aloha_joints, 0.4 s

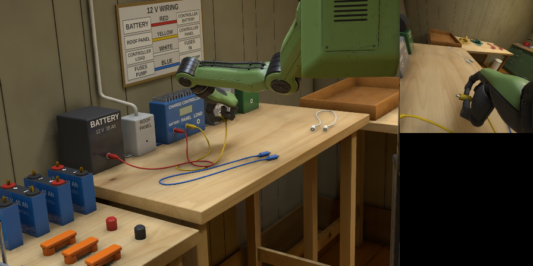R joints 19 41 69 -114 140, 382 -588 75, 9 -29 -95, -92 -39 3, 1, tips 17 35 106, 23 56 108, 7 45 62, -10 43 55. Torso joints 787. Base. Camera 99 1129 530, 20 -94 -27, -98 -19 -6
[0.339, 0.718, 1.211, -1.985, 2.439, 0.01, 0.017, 0.035, 0.106, 0.023, 0.056, 0.108, 0.007, 0.045, 0.062, -0.010, 0.043, 0.055, 0.787, 0.000, 0.000, 0.000]

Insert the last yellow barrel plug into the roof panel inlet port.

[0.327, 0.732, 1.284, -1.960, 2.342, 0.00, 0.019, 0.045, 0.100, 0.021, 0.044, 0.101, 0.007, 0.045, 0.062, -0.010, 0.043, 0.055, 0.787, 0.000, 0.000, 0.000]
